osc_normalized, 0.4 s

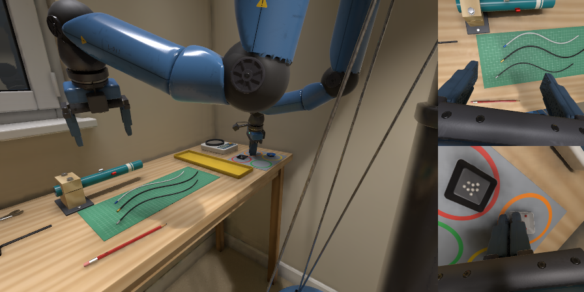R 452 -312 15, 20 -19 -96, 70 -67 27, 7. L 495 311 223, 33 -17 -93, -28 -96 8, 94. Base. Camera -13 498 320, 61 -74 -28, -77 -63 -3

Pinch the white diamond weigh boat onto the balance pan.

[-0.007, 0.000, 0.000, 0.000, 0.000, 0.000, 0.99, 0.000, 0.000, 0.000, 0.000, 0.000, 0.000, -1.00, 0.000, 0.000, 0.000]
